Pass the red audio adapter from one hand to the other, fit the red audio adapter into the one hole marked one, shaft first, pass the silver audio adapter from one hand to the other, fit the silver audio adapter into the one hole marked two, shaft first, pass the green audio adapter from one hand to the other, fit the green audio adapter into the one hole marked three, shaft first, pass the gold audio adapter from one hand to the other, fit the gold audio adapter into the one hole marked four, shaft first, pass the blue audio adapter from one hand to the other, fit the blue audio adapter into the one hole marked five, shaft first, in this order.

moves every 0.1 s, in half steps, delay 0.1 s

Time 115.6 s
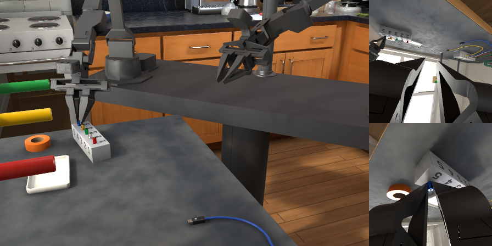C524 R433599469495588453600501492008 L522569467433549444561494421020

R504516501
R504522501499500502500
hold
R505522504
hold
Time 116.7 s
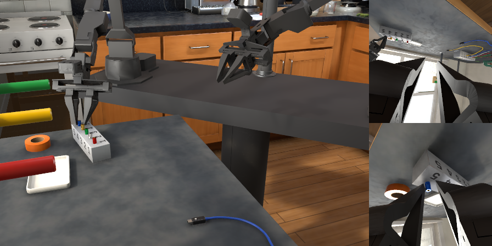C524 R433600468495587451600502492020 L522569467433549444561494421020

R495434504494502501504
R498414519
R501404538493502500510
R505410566
R507416585496502499506
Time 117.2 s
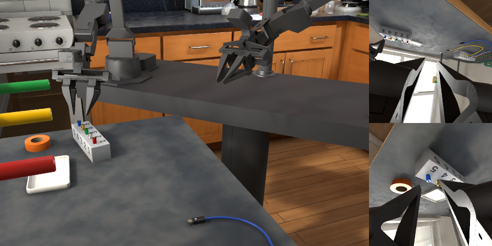C524 R434592472494587451600502492034 L522569467433549444561494421020

R507426588
R505438576
R504456551
hold
hold
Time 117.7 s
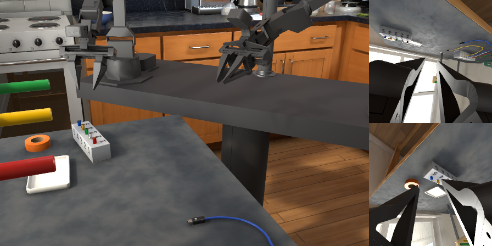C524 R435581487494587451600502492040 L522569467433549444561494421020

hold
hold
hold
hold
hold
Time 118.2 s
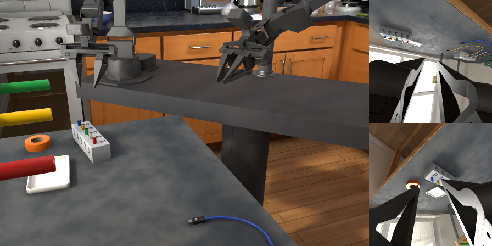C524 R435580488494587451600502491040 L522569467433549444561494421020

hold
hold
hold
hold
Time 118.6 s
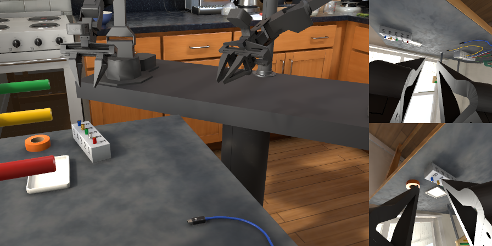C524 R435580488494587451600502491040 L522569467433549444561494421020

hold
hold
hold
hold
hold
hold
hold
hold
hold
hold
R500484497
hold
hold
hold
hold
hold
hold
hold
hold
hold
hold
R500484497
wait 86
L498468503500500507500
hold
hold
hold
hold
hold
hold
hold
hold
hold
hold
hold
hold
hold
hold
hold
hold
hold
hold
hold
hold
hold
hold
hold
hold
hold
hold
hold
hold
hold
hold
hold
hold
hold
done
